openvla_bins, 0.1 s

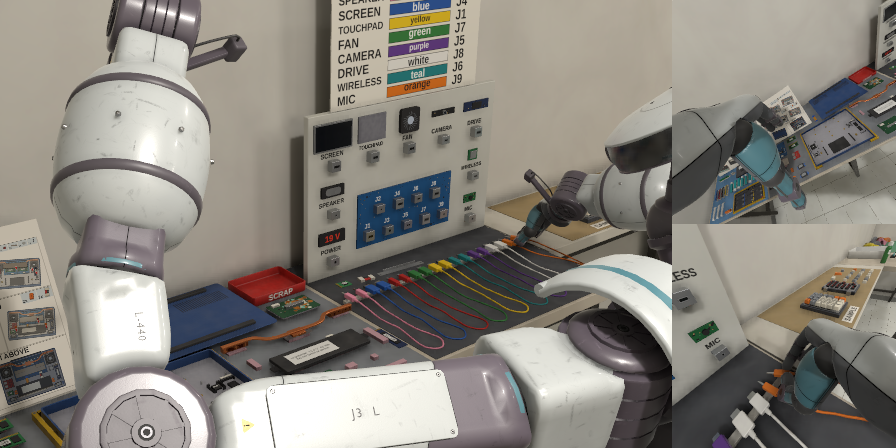R 430 38 2255, -53 66 54, 49 -28 83, 0, tips 21 46 133, 27 71 137, 8 56 78. L -247 -40 1167, -1 93 38, 63 30 -72, 119, tips 21 14 152, 30 -130 154, 6 -130 154. Base. Camera 887, 1 -93 -38

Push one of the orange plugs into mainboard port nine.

128 128 128 127 139 132 0 128 128 128 128 130 129 128 128 128 128 128 128 128 128 128 255 128 128 128 128 128 128 128 128 128 128 128 128
